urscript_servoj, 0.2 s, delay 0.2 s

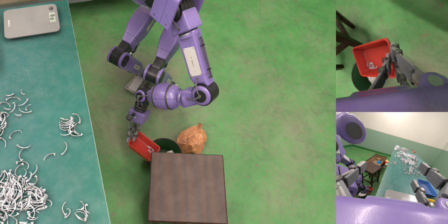R joints 5 50 103 137 -32 69 -20, 335 -295 997, 64 77 -7, 77 -64 3, 128. L joints 61 54 -79 107 -10 -67 -76, 474 154 245, 55 5 -84, 5 -100 -3, 6. Torso joints 116. Camera 1123 620 1771, -49 -21 -85, -48 87 6
servoj([0.0940, 0.8768, 1.7936, 2.3903, -0.5644, 1.2025, -0.3570]) # right
rq_move(0) # right
servoj([1.0709, 0.9460, -1.3812, 1.8635, -0.1784, -1.1780, -1.3332]) # left
rq_move(244) # left
set_torso([0.116])

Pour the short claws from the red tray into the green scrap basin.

servoj([0.0765, 0.9245, 1.8639, 2.3619, -0.5301, 1.1914, -0.3244]) # right
servoj([1.0298, 0.9480, -1.3148, 1.8899, -0.1956, -1.1909, -1.3809]) # left
rq_move(254) # left
set_torso([0.094])
